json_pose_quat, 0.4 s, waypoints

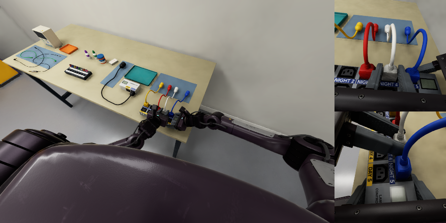R 441 89 823, 11 75 -65, 99 -14 1, 75. L 466 138 876, 85 -13 -51, -14 -99 1, 30. Camera 119 21 1484, 49 14 -86, 28 -96 0
{"right": {"position": [0.441, 0.089, 0.823], "rotation": [0.271, -0.682, -0.599, -0.320], "gripper": 0.075}, "left": {"position": [0.466, 0.138, 0.876], "rotation": [0.039, 0.867, -0.061, 0.493], "gripper": 0.030}}

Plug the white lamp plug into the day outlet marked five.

{"right": {"position": [0.440, 0.086, 0.811], "rotation": [0.266, -0.689, -0.600, -0.308], "gripper": 0.065}, "left": {"position": [0.466, 0.138, 0.883], "rotation": [0.035, 0.864, -0.062, 0.499], "gripper": 0.000}}
